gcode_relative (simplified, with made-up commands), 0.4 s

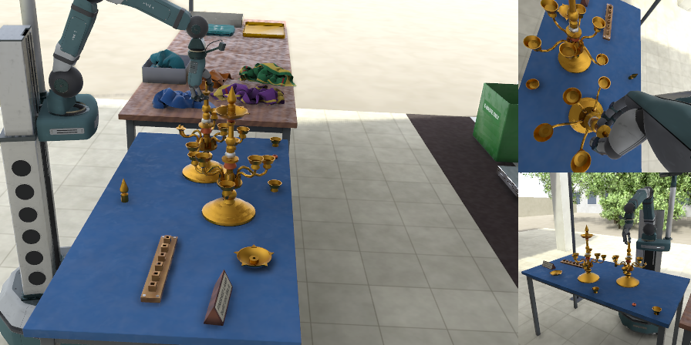R 544 -92 317, 46 39 -80, -60 -52 -61, 24, tips 17 27 123, 21 62 124, 5 70 125. Base. Camera 261 -2043 931, 22 88 -42, 97 -22 4

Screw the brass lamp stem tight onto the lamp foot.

G91 G1 X0.0 Y0.0 Z0.0 A0.0 B0.1 C0.8 S28.9
M100 (thumb) 0.0 -2.4 0.0
M100 (index) -0.1 2.0 0.9
M100 (middle) 0.0 0.8 0.1
M100 (base) -0.2 0.0 0.0
